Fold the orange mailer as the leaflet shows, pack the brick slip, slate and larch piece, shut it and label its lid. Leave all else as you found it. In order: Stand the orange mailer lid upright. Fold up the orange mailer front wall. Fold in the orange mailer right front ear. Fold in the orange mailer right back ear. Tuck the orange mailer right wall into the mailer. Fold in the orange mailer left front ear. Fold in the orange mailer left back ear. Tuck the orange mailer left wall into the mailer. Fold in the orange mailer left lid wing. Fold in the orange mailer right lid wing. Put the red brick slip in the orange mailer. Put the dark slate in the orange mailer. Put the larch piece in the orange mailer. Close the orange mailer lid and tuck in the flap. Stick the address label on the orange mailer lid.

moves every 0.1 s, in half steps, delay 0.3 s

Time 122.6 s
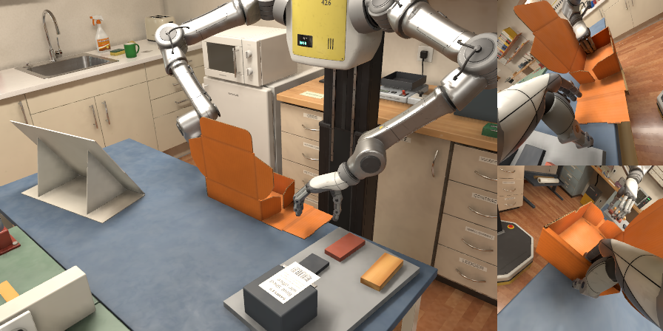C527 R464685580494600504580507440003t517540633i524560633m506558635r489557630e426577655 L541674518483598505594518470085t510499634i525398635m507398635r488398631e634566508

Rt504532485
Rt504532485 L504502503500500500500
Rt504532485 L527510508502496511500
Rt504532485 L552520517504492523500
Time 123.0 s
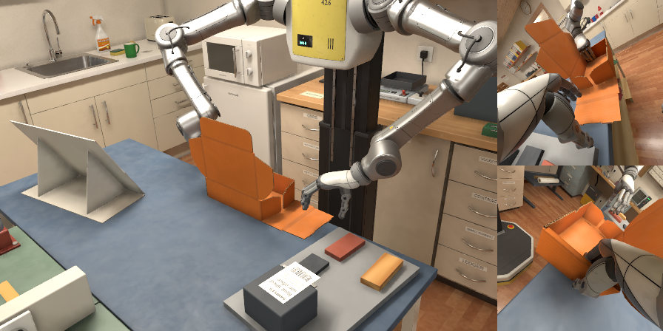C527 R464685580494600504580507440003t517540633i524560633m506558635r489557630e426577655 L543673519478597507593523470085t510500634i525398635m507398635r488398631e634563507

Rt504532485 L567526521507488530500
Rt504532485 L569526521507488530500
Rt504532485 L569528521507488530500
Rt504532485 L567528521505488529500
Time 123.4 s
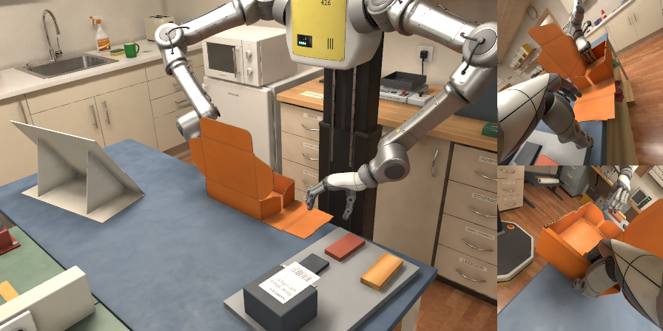C527 R464685580494600504580507440003t517540633i524560633m506558635r489557630e426577655 L550676521468594508591533474085t510500634i525398635m507398635r488398631e641566510

Rt504532485 L567528521505488529500
Rt504532485 L562532520506490527500
Rt504532485 L538550514506494525500
Rt504532485 L511572506505498521500e470594520
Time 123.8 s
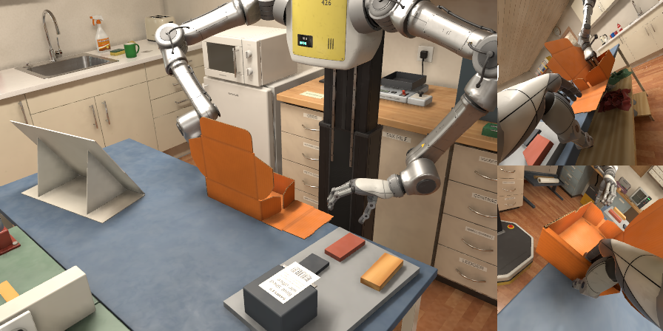C527 R464685580494600504580507440003t517540633i524560633m506558635r489557630e426577655 L564681525448585509583553484085t510500634i525398635m507398635r488398631e648574516

Rt504532485 L498582502503498519500e456604523
Rt504532485 L491578505501498516500
Rt504532485 L474558520500500512500
Rt504532485 L458536536501500508500
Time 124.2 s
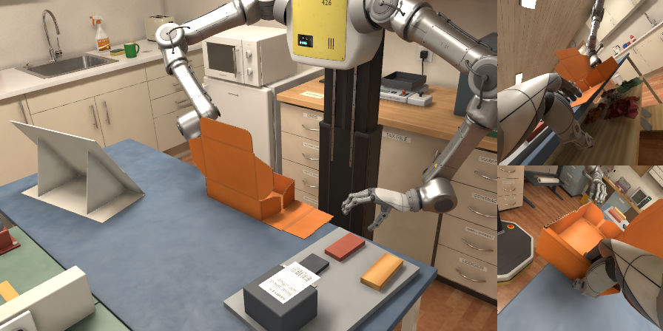C527 R464685580494600504579507440003t517540633i524560633m506558635r489557630e426577655 L570692527434574510573567489085t510500634i525398635m507398635r488398631e644592520

Rt504532485 L447522540
Rt504532485 L449512538500498502500
Rt504532485 L465472527e500486488
Rt504532485 L486428510500502500500e521440469
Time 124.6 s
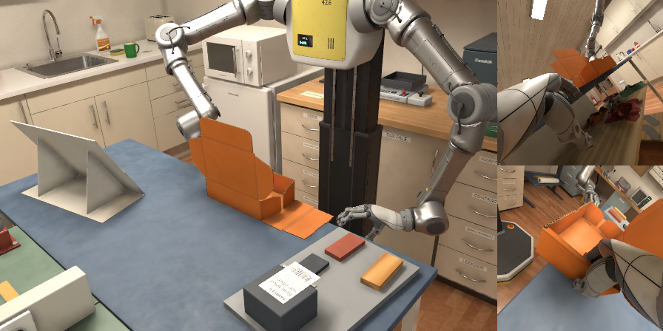C527 R464685580494600504580507440003t517540633i524560633m506558635r489557630e426577655 L564703532427568511567574490085t510500634i525398635m507398635r488398631e638605526

Rt504532485 L487402494500514500500e517416456
Rt504532485 L476396486500526500500i500502500m500501500r500502500e500414451
Rt504532485 L467412489500530498500t501496500i500505500m500504500r500505500
Rt504532485 L464428498499528496500
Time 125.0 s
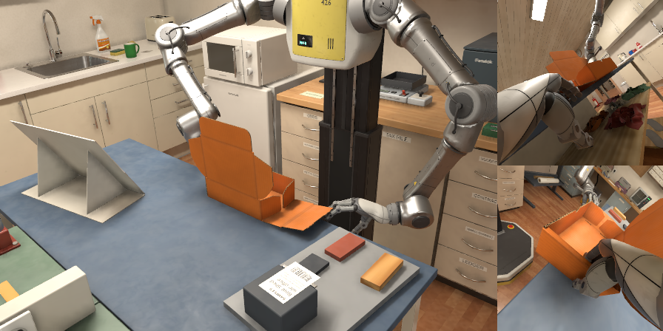C527 R464685580494600504580507440003t517540633i524560633m506558635r489556630e426577655 L558694536427567512567574489085t510500634i525398635m507399636r488398631e640596521

Rt504532485m500491496 L463436504499526494500
Rt504533485 L463440506499524494500t501496500i500503500m500501500r500503500
Rt504533485 L449448502499522494500i500503500m500502500r500503500
Rt504533485 L438458498497522493500t500499500i500501500m499500500
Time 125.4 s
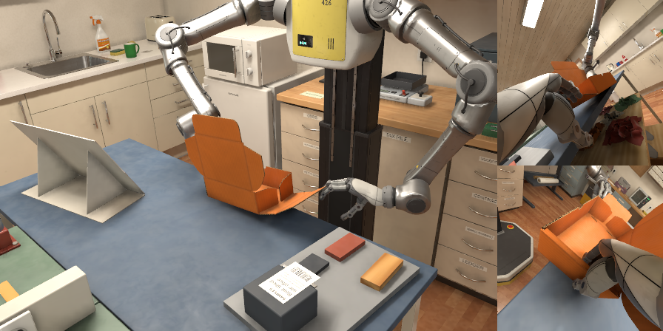C527 R464685580495600503579506440004t517539633i524559633m506558634r489555630e426577655 L552677535432569524565572476076t511496634i525403635m507404636r489402631e638582513

Rt504533485 L430462497497520493500t500493500i500505500m499502499e440472472
Rt504533485 L430464497497520493500t501484499i500509500m500503499
Rt504533485 L432470495495520491500t501481499i500511500
Rt504533485 L437478492495520491500t499504500i500497500m500495501
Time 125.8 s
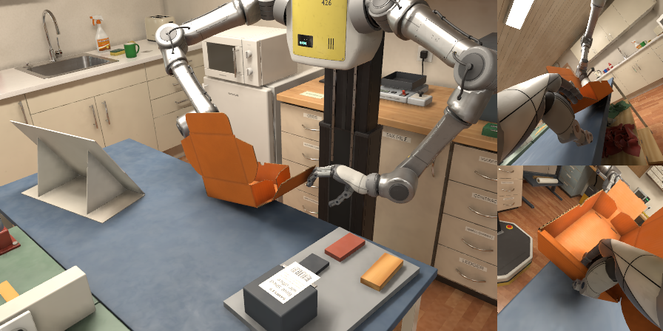C527 R464685580495600503579506439004t517538634i524559632m506558634r489554630e426577656 L541667536440573533563569464071t511494634i525405635m507408635r489405631e629575508

Rt504533485 L437482492495518493500m500493501
Rt504533485 L436484496493518493500t499506500i500499500m500499501r500507500
Rt504533485 L437490516493514491500t500502500i500501500m500499501r500503500
Rt504533485 L439498537491510490500t500503500i500498500m499497500r500499500
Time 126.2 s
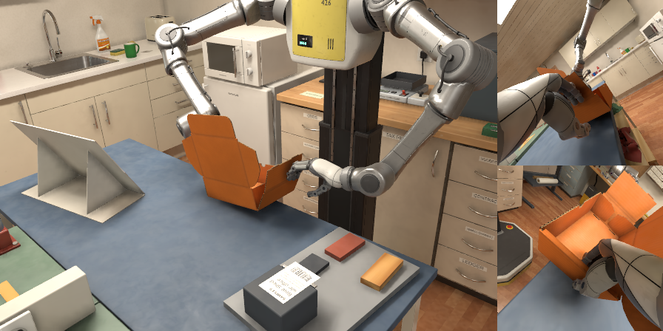C527 R464685580495600503579506439004t517538634i524559632m506558634r489554630e426577655 L528662534449577539561564453056t513483634i525411636m507410635r489406631e615570504

Rt504533485 L450518545488506486500t499508500i500491500m499491500r500492500e448500498
Rt504532485 L461534538483502481500t500501500i500495500m500497500r500499500e447504500
Rt504532485 L464540533479500478500t500502500i500492500m500495500r500498500
Rt504531485 L463538526479500480500t500499500i501500500m501500500r500502500
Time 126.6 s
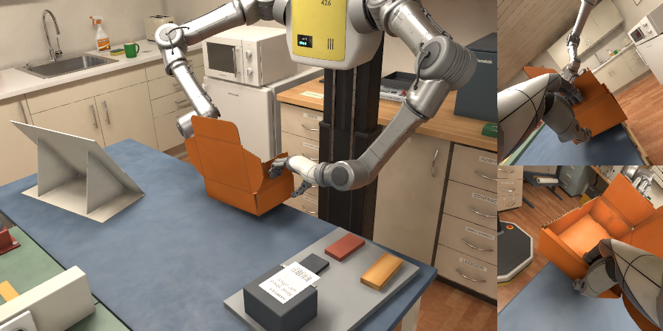C527 R464685580495600504579506439004t517539633i524560633m507558634r489555630e426577655 L516661538458582539560558444064t512490634i525411635m506407636r489408631e603569503

Rt504531485 L466532521479500478500t501496500i500504500m500504500r500504500
Rt504531485 L473524514478500476500t501493500i500506500m500507500r500507500
Rt503531485 L485516506479500478500t502491500i500508500m500510500r500509500
Rt503531486 L492514499483500483500t501496500i500505500m500510500r500505500
